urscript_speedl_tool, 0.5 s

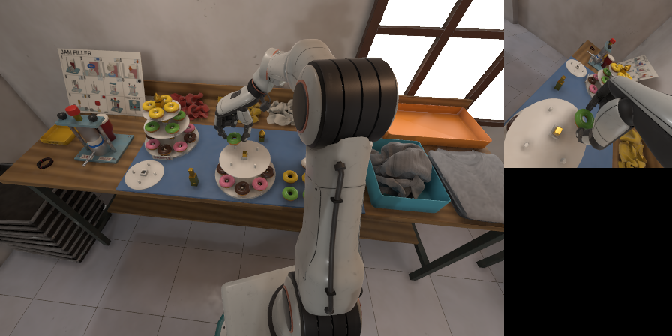R -67 556 624, 0 100 0, -99 0 16, 30, tips 21 29 176, 21 100 177, 9 62 97, -14 58 86, -31 57 78. Base. Camera 726, 0 76 65, 100 0 0

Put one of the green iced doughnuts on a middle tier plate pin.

speedl(in_tool([0.005, -0.003, 0.023, 0.00, 0.00, 0.00]), a=5)
rq_move(206)
set_thumb([0.000, 0.000, 0.000])
set_index([0.000, 0.000, 0.000])
set_middle([0.000, 0.000, 0.000])
set_ring([0.000, 0.000, 0.000])
set_little([0.000, 0.000, 0.000])
set_base([0.000, 0.000, 0.000])
